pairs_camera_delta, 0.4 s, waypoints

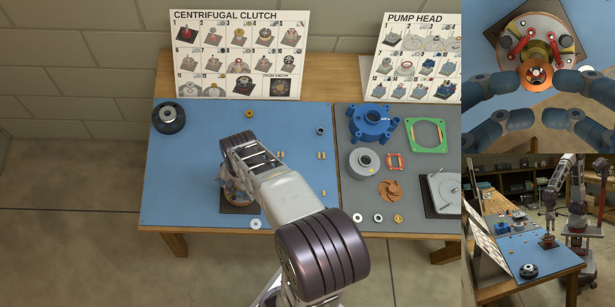R 20 94 1138, 0 41 91, 85 48 -21, 25, tips 18 -22 131, 18 19 131, -18 10 128, -18 -11 128. Base. Camera 1199, 0 -40 -92

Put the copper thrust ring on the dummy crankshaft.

position x=+0 y=+8 z=+19 grip=-14 thumb thumb_x=+0 thumb_y=+6 thumb_z=-3 index index_x=+0 index_y=-9 index_z=-4 middle middle_x=+0 middle_y=+0 middle_z=+0 ring ring_x=+0 ring_y=+0 ring_z=+0
